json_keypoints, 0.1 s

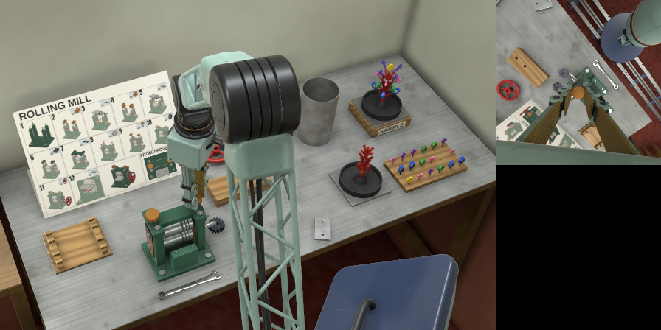R -78 -596 202, 1 0 -100, 78 63 0, 32. Base. Camera 411 469 1611, -34 -58 -74, -88 47 4
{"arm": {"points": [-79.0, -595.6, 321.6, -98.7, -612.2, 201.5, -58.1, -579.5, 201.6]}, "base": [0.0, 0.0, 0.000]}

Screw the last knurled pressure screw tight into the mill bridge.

{"arm": {"points": [-79.3, -594.5, 321.6, -99.7, -601.9, 201.5, -57.9, -588.0, 201.6]}, "base": [0.1, -0.1, 0.000]}
